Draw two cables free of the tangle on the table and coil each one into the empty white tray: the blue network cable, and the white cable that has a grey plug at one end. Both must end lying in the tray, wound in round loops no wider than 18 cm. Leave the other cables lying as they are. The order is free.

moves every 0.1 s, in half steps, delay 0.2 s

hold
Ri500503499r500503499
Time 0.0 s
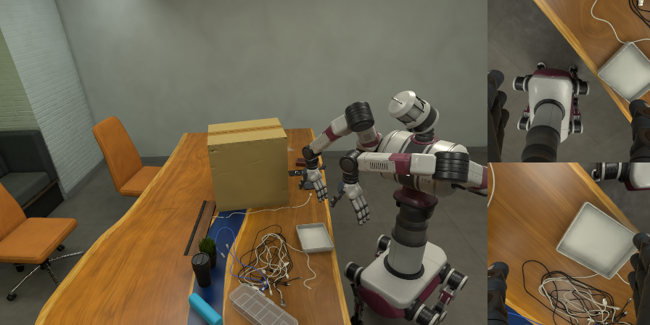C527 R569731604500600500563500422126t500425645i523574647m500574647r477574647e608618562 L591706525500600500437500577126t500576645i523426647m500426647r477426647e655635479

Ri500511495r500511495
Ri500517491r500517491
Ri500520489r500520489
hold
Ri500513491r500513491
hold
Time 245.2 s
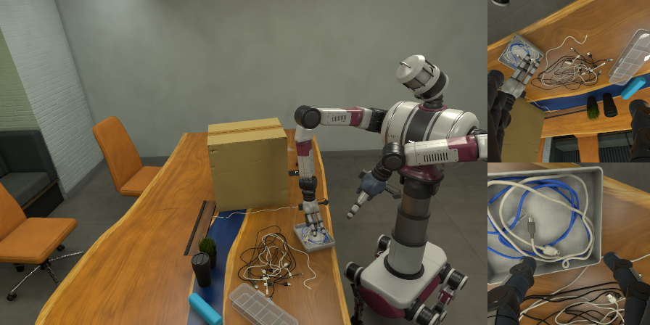C527 R564763575504598480522479405090t500446652i523599632m500555653r477597633e562627600 L590676495467591524442500419126t500576645i523426647m500426647r477426647e684606456

hold
Rr500501499
R508500506
R517502515
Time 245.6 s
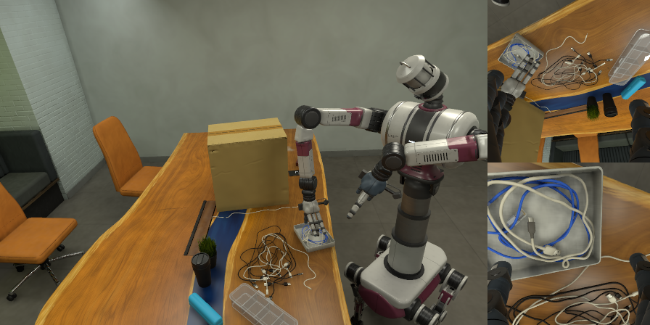C527 R564763575504598480522479405126t500427646i523602630m500573647r477602629e562627600 L590676495467591524442500419126t500576645i523426647m500426647r477426647e684606456

R533504526498500498500
R546506536
R552508542
R552510542498500500500
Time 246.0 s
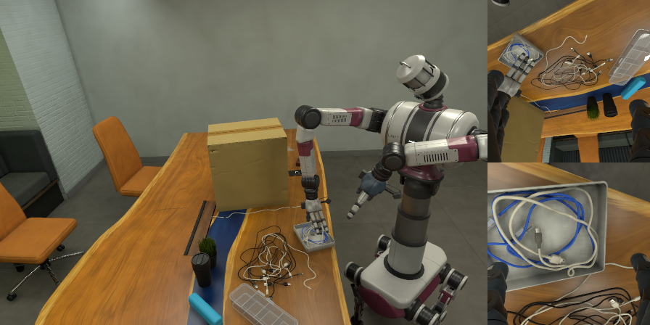C527 R568763578505598479522479405126t500424645i523602630m500574647r477603629e563627599 L590676495467591524442500419126t500576645i523426647m500426647r477426647e684606456

R544514534
R529522523
R517526513
R510522506
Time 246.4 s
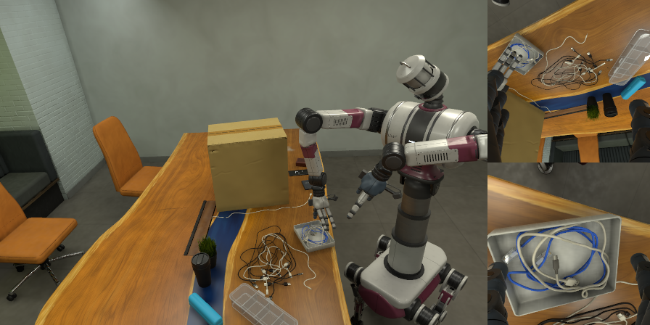C527 R579766587505597478522477405126t500424645i523602630m500574647r477603629e563630595 L590676495467591524442500419126t500576645i523426647m500426647r477426647e684606456

R506512502
hold
hold
R498502498
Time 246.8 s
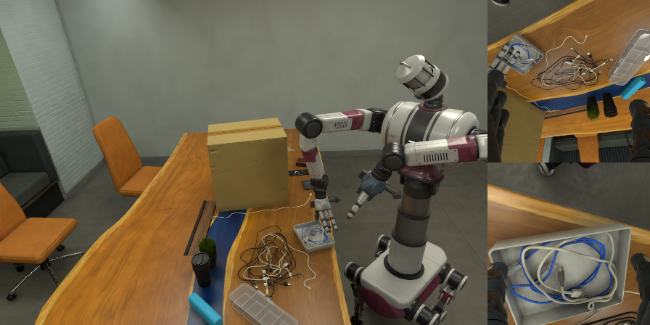C527 R581770588505597478522477405126t500424645i523602630m500574647r477603629e563635593 L590676495467591524442500419126t500576645i523426647m500426647r477426647e684606456

R500506496
R500512494
R500520494
R500524494
R500524496
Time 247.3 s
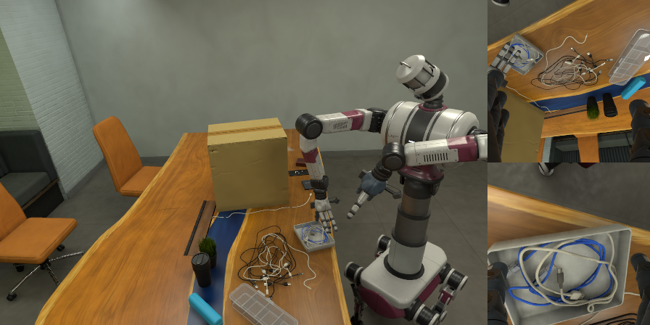C527 R581771587505597478522477405126t500424645i523602630m500574647r477603629e563637593 L590676495467591524442500419126t500576645i523426647m500426647r477426647e684606456

R500522498
R498516498
R492512498
R488506497
